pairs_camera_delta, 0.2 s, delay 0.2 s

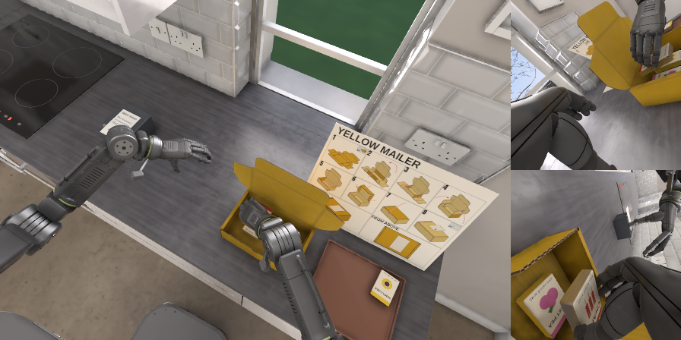R 4 132 793, 22 7 97, -85 -47 22, 49, tips 12 8 104, 18 72 106, 3 69 106, -10 64 102, -23 66 92. L -181 -14 814, 29 42 86, -94 30 17, 81, tips 13 10 103, 18 -88 105, 4 -89 105, -10 -90 102, -24 -88 85. Base. Camera 844, 5 -49 -87

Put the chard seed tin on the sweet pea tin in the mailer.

R: position x=-3 y=+20 z=+34 rotation rx=+0.4 ry=-0.5 rz=-0.3 grip=-15 thumb thumb_x=+1 thumb_y=+21 thumb_z=-3 index index_x=-1 index_y=-14 index_z=-1 middle middle_x=+1 middle_y=-6 middle_z=-1 ring ring_x=+0 ring_y=+0 ring_z=+0 little little_x=+0 little_y=+0 little_z=+0 | L: position x=+0 y=+0 z=+0 thumb thumb_x=+0 thumb_y=+0 thumb_z=+0 index index_x=+0 index_y=-1 index_z=-1 middle middle_x=+0 middle_y=+0 middle_z=-1 ring ring_x=+0 ring_y=+0 ring_z=+0 little little_x=+0 little_y=+0 little_z=+0 | base forward=+0 left=+0 turn_left=+0.0
